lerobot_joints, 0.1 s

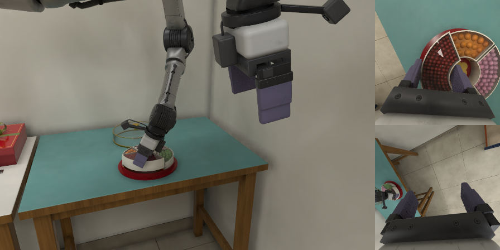R joints 50 21 -61 83 -121 82 -2, 558 -62 1219, 5 26 -96, 79 -60 -12, 94. L joints -11 26 -59 79 37 -53 73, 41 134 864, -37 -25 -90, -55 83 0, 64. Torso joints 737. Base. Camera 736 -409 1317, -62 70 -35, 74 67 1
{"right_j1.pos": 49.5, "right_j2.pos": 21.0, "right_j3.pos": -60.7, "right_j4.pos": 83.4, "right_j5.pos": -121.2, "right_j6.pos": 82.3, "right_j7.pos": -1.6, "right_grip.pos": 100, "left_j1.pos": -11.2, "left_j2.pos": 26.3, "left_j3.pos": -59.4, "left_j4.pos": 78.6, "left_j5.pos": 37.4, "left_j6.pos": -53.4, "left_j7.pos": 72.7, "left_grip.pos": 68, "t1.pos": 736.8, "forward.pos": 0.0, "left.pos": 0.0, "turn_left.pos": 0.0}

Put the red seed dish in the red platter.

{"right_j1.pos": 49.5, "right_j2.pos": 20.9, "right_j3.pos": -60.7, "right_j4.pos": 83.4, "right_j5.pos": -121.2, "right_j6.pos": 82.3, "right_j7.pos": -1.6, "right_grip.pos": 100, "left_j1.pos": -10.8, "left_j2.pos": 25.4, "left_j3.pos": -59.5, "left_j4.pos": 76.3, "left_j5.pos": 37.8, "left_j6.pos": -52.3, "left_j7.pos": 71.6, "left_grip.pos": 63, "t1.pos": 736.8, "forward.pos": -0.1, "left.pos": -0.2, "turn_left.pos": 0.0}
